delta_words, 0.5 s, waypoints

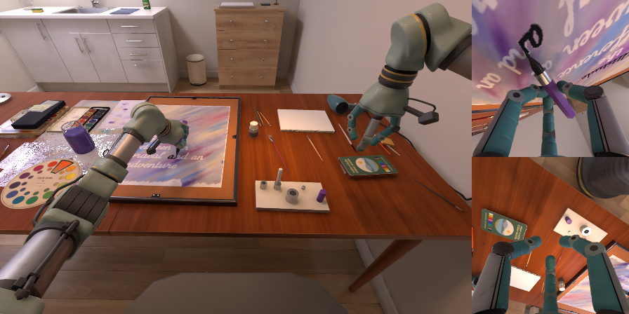R 324 330 425, 0 100 0, -100 0 5, 34, tips 0 -25 146, 22 13 147, -22 13 147. L -209 497 654, 15 77 63, -97 0 23, 10, tips 0 20 146, 5 -8 143, -6 -8 142. Base. Head 0 42. Camera 1309, 0 67 74, 100 0 0

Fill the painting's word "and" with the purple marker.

R right 0 open 1t500500500i500500500m500501500 L right 8 up 1 away 6 tipaway 0 close 10t500477487i485516487m515510489 B500500500 E499500
